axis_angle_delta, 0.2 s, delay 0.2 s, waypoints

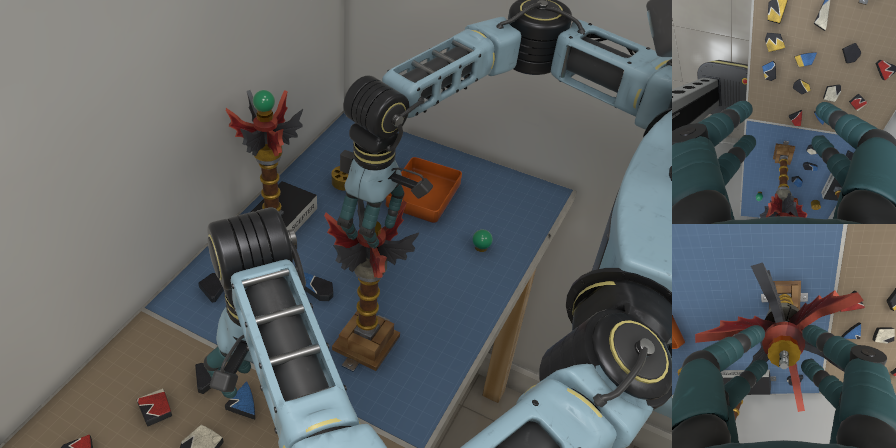R 461 -41 289, 0 0 -100, 3 100 0, 33, tips 19 -25 131, 19 24 131, -19 25 131, -19 -24 131. L 403 330 371, 0 0 -100, 99 15 0, 56, tips 18 36 131, 19 -36 131, -19 -36 131, -19 36 131. Base. Camera 76 737 1107, 36 -63 -68, -87 -50 0

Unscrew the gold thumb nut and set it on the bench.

right position: 0.0 0.0 0.0; rotation: -0.06 0.06 1.00 1.0; gripper: 2.4; thumb: 0.0 0.4 0.0; index: 0.0 -0.5 0.0; middle: 0.0 -0.5 0.0; ring: 0.0 0.4 0.0
left position: 0.0 0.0 0.0; gripper: 5.6; thumb: 0.0 0.1 0.0; index: 0.0 -0.1 0.0; middle: 0.0 0.1 0.0; ring: 0.0 -0.1 0.0
base: 0.0 0.0 0.0
